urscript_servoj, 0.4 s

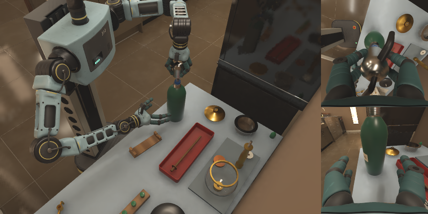R joints 19 57 -66 119 -6 3 137, 396 -22 145, 45 86 -24, 89 -46 0, 112, tips 19 -64 131, 19 64 131, -19 64 132, -19 -63 131. L joints 95 31 -80 100 -84 101 71, 450 82 324, 0 0 -100, 100 3 0, 28, tips 19 23 130, 19 -22 130, -19 -22 130, -19 22 130. Torso joints 710. Base. Camera 677 -713 1041, -24 60 -76, 93 36 0
servoj([0.3372, 0.9966, -1.1492, 2.0704, -0.1118, 0.0485, 2.3828]) # right
rq_move(0) # right
set_thumb([0.019, -0.064, 0.131]) # right
set_index([0.019, 0.064, 0.131]) # right
set_middle([-0.019, 0.064, 0.132]) # right
set_ring([-0.019, -0.063, 0.131]) # right
servoj([1.6511, 0.5367, -1.3996, 1.7391, -1.4665, 1.7674, 1.2466]) # left
rq_move(191) # left
set_thumb([0.019, 0.023, 0.130]) # left
set_index([0.019, -0.022, 0.130]) # left
set_middle([-0.019, -0.022, 0.130]) # left
set_ring([-0.019, 0.022, 0.130]) # left
set_torso([0.710])
set_base([0.000, 0.000, 0.0000])

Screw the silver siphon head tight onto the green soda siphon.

servoj([0.4170, 0.8880, -1.2164, 1.9961, -0.1107, -0.0006, 2.3812]) # right
rq_move(1) # right
set_ring([-0.019, -0.064, 0.132]) # right
servoj([1.6282, 0.5433, -1.4151, 1.7521, -1.4890, 1.7435, 1.2477]) # left
rq_move(226) # left
set_thumb([0.017, -0.004, 0.118]) # left
set_index([0.028, 0.019, 0.103]) # left
set_middle([-0.009, 0.018, 0.105]) # left
set_ring([-0.011, -0.019, 0.103]) # left
